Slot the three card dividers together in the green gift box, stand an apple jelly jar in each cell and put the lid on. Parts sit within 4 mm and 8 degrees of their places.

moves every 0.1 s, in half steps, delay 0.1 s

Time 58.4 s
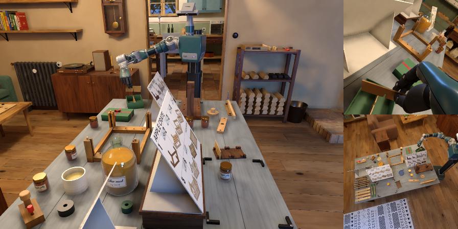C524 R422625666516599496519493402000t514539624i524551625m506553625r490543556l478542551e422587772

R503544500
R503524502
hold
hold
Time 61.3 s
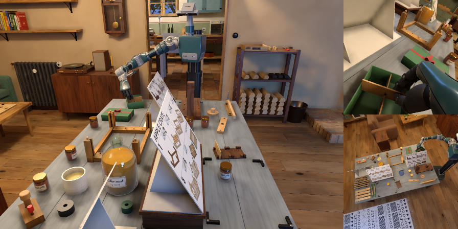C524 R422646667528596498514494401000t515539624i524551625m506553625r490543556l478542551e425595770

R502510501
R502512501
R503510502
R503510502
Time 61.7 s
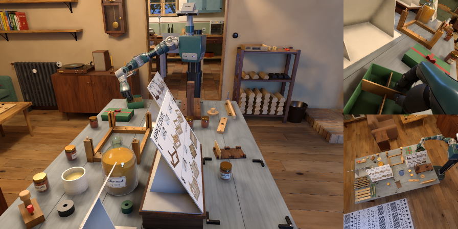C524 R422649667528596498514494401000t515539624i524551625m506553625r490543556l478542551e426596770

R504510501
R503512500
R502512501
R502510501
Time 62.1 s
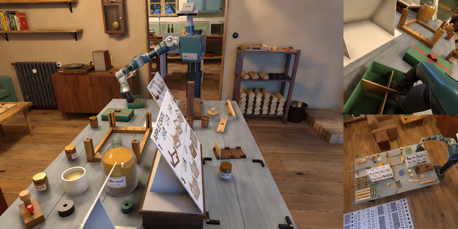C524 R422651667528596498514493401000t515539624i524551625m506553625r490543556l478542551e426597770

R502508501
hold
R503502502
hold
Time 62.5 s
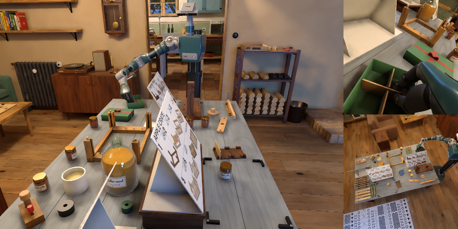C524 R422653667528596497514493401000t515539624i524551625m506553625r490543556l478542551e427598769

hold
R503498500
hold
hold
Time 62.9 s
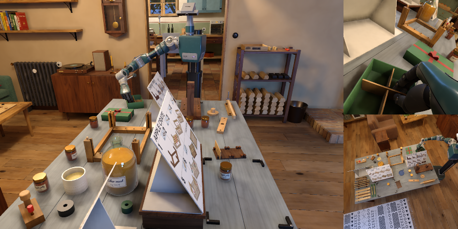C524 R422653667528596497514493401000t515539624i524551625m506553625r490543556l478542551e427598769

hold
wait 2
Rt501507498i498495499m500497499
Rt500501500i500499500m500499500
R503500502t500499500i500501500m500501500
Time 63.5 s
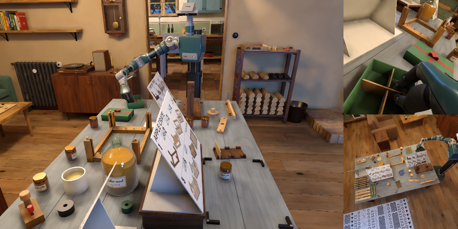C524 R422653667528596498514493401000t515539624i524552626m506554625r490543556l478542551e427598769

Rt500499500i500502500m500502500
Rt500499500i501507501m500503500
Rt500498500i501505500m500503500
Rt501493500i501513500m500507500r500498502l500499502
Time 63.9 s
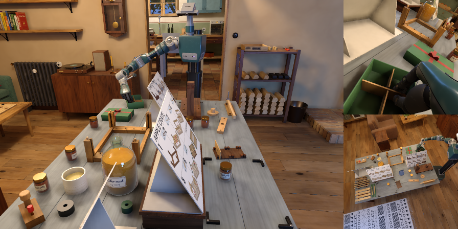C524 R422653667528596498514494401003t514536624i524552626m506556625r490543556l478542551e427598769

Rt501492500i501517499m500508500r500499504l501497503
Rt500495500i500513499r500498507l500498505
Rt500499500i499503499
Rr500500504l501499503
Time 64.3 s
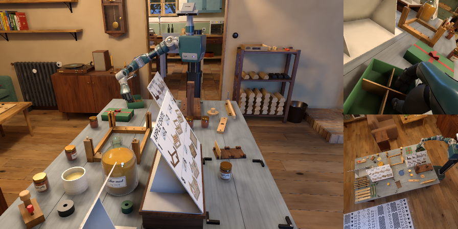C524 R422653667528596498514494401021t515529624i524567626m506564625r490541561l478539556e427598769

Rr500500502l501500502
R502488501i500499500r500500502
R502468501l500500501
R503442500r500499502l500500501
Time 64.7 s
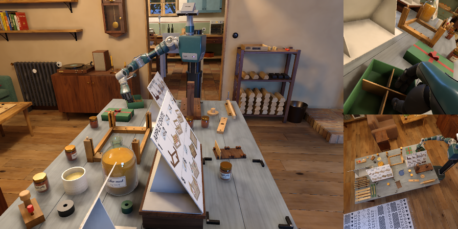C524 R422652667528596498514494401020t515530624i524564625m506564625r490541565l479539558e427598770

R504418501l500500501
R508404499500504500500
R513398499500512500500
R523400499503522500500
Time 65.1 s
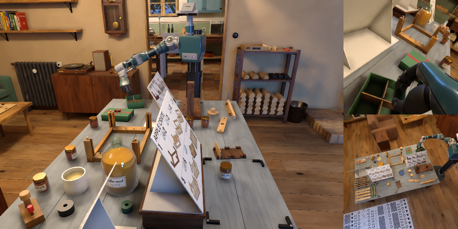C524 R423635667527596497512494401019t515530624i524564625m506564625r490540566l479539559e424592771

R531404498503530500500
R537406497500536500500
R540402496500538500500
R541400497501540498500
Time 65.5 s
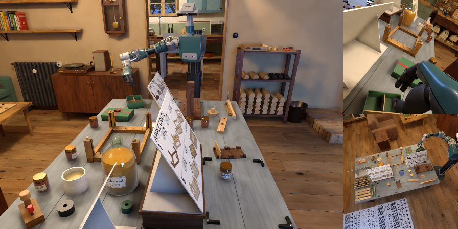C524 R428616666526596492490495401019t515530624i524564625m506564625r490540566l479539559e421585775

R540406496501538498500
R537416497501538498500e494474478
R535420496501538498500
R534422497503538500500
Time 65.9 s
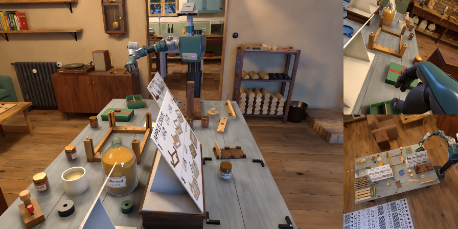C524 R435597665523596486463496407019t515530624i524564625m506564625r490540566l479539559e419579774

R532428496503534500500
R527438497501528498500
R521452498501522498500
R516468502500514500500
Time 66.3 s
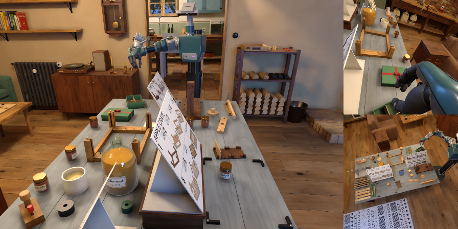C524 R441584665520596482443497418019t515530624i524564625m506564625r490540566l479539559e419576765

R510484500
hold
hold
hold
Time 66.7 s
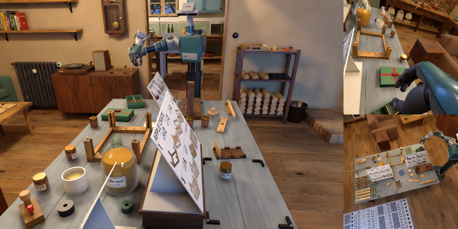C524 R442581664519596481440497420019t515530624i524564625m506564625r490540566l479539559e419575761

R503498502
hold
B499502500
B497508500
B494515499
B492522499
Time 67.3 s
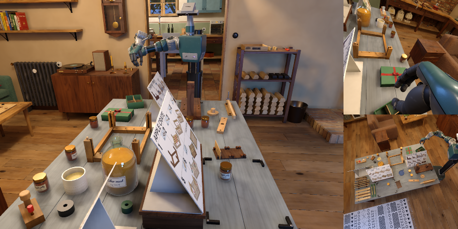C524 R443581665520596482440497420019t515530624i524564625m506564625r490540566l479539559e420575761

B489529499
B487535499
B485541498
B483547498
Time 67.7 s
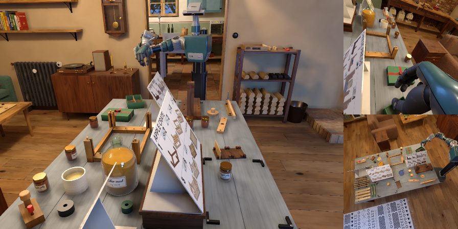C524 R456581664519596481440497420019t515530624i524564625m506564625r490540566l479539559e432575761

B481552497
B479556497
B477560497
B476564497
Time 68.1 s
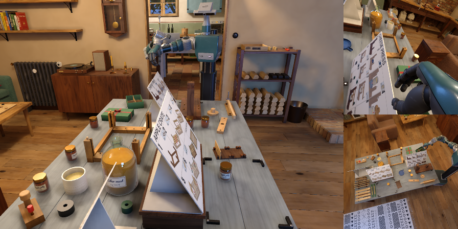C524 R479581664519596481439497421019t515530624i524564625m506564625r490540566l479539559e454575761

B475567497
B474570497
B473571497
B473572497
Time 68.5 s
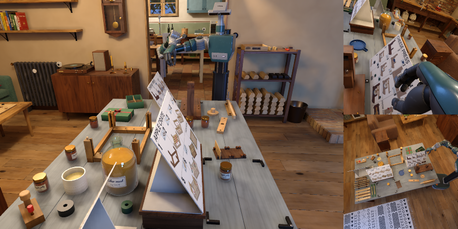C524 R507581663519596481438497421019t515530624i524564625m506564625r490540566l479539559e483575760

B473572497
B474573497
B474572497
B474570497
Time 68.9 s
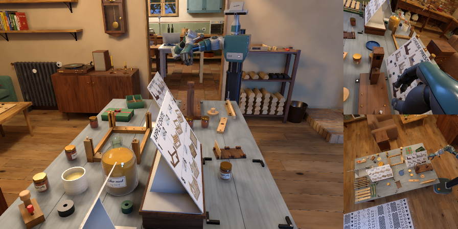C524 R538581662519596481438497422019t515530624i524564625m506564625r490540566l479539559e514575760

B475567497
B476564497
B477561497
B479557497
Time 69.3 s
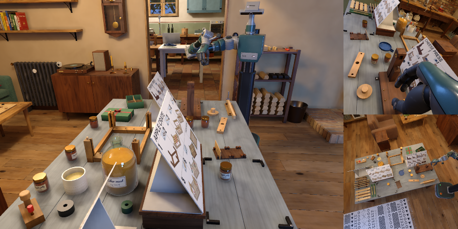C524 R566581661519596481437497422019t515530624i524564625m506564625r490540566l479539559e544575759

B481552498
B483547498
B484541498
B486535498
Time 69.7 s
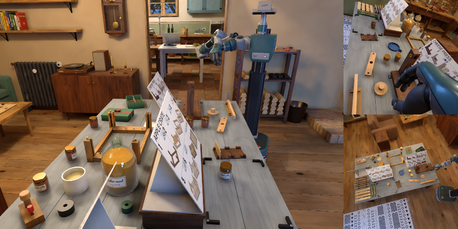C524 R588581660519596481436497423019t515530624i524564625m506564625r490540566l479539559e567575758

B489529499
B492523499
R503500500 B494516499
B497509499
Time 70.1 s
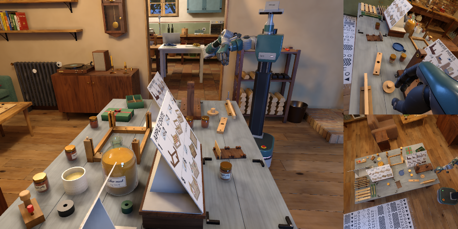C524 R599581659518596481436497423019t515530624i524564625m506564625r490540566l479539559e580575757

hold
B504501500
B510503500
B516506499
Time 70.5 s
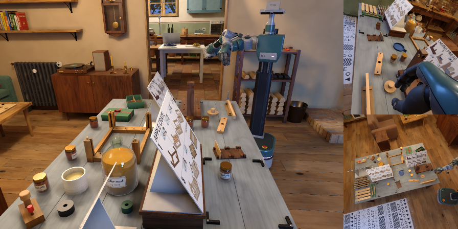C524 R600581659519596480436497423019t515530624i524564625m506564625r490540566l479539559e583575757

B521508499
B526509499
B532511499
B536512498
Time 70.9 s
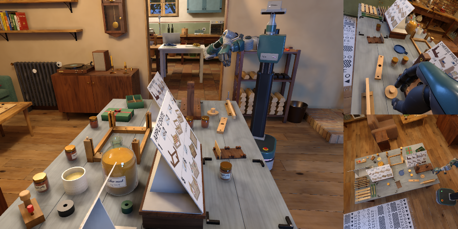C524 R599581649518596481436497423019t515530624i524564625m506564625r490540566l479539559e582575748

B540514498
B544515497
B548517497
B552518497
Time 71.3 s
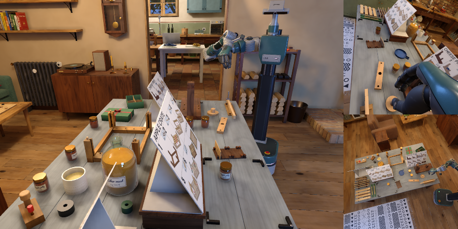C524 R596581632518596480435497424019t515530624i524564625m506564625r490540566l479539559e580575732

B554519497
B556519497
B558519497
B560520497
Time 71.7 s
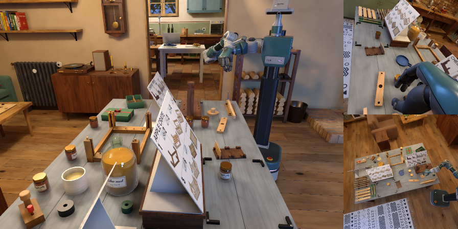C524 R592581610518596480435497424019t515530624i524564625m506564625r490540566l479539559e577575711

B560521497
B560521497
B560520497
B559520497
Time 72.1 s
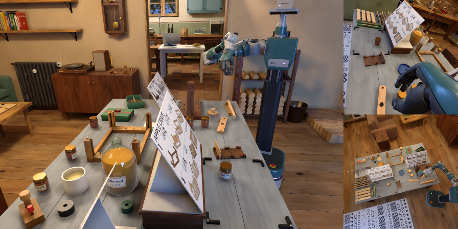C524 R588581585518596480434497425019t515530624i524564625m506564625r490540566l479539559e573575686

B557520497
B555519497
B553518497
B551517497
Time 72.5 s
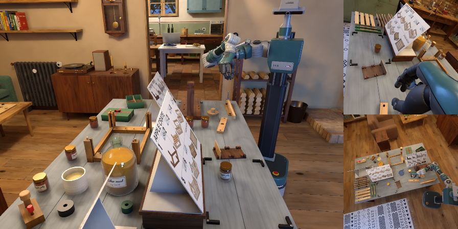C524 R584581561518596480433497425019t515530624i524564625m506564625r490540566l479539559e570575663

B547516497
B543515497
B539513498
B535512498
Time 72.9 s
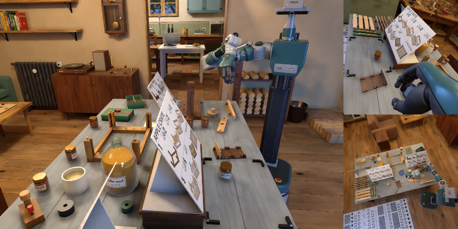C524 R579581543518596480433497426019t515530624i524564625m506564625r490540566l479539559e566575643

B530510499
B525509499
B519507499
B514505499
